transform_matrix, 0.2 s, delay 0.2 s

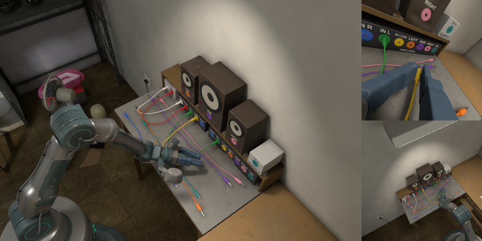R 691 79 74, 88 -31 -35, -25 -94 22, 10. Base. Camera 456 -517 1167, 16 60 -78, 95 -30 -3
matrix: 0.402 -0.249 0.881 0.691 0.104 -0.944 -0.314 0.079 0.910 0.218 -0.353 0.074; gripper: 0.010
base: 0.000 0.000 0.000

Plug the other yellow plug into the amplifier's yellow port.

matrix: 0.292 0.138 0.946 0.739 0.337 -0.941 0.033 0.103 0.895 0.310 -0.321 0.069; gripper: 0.000
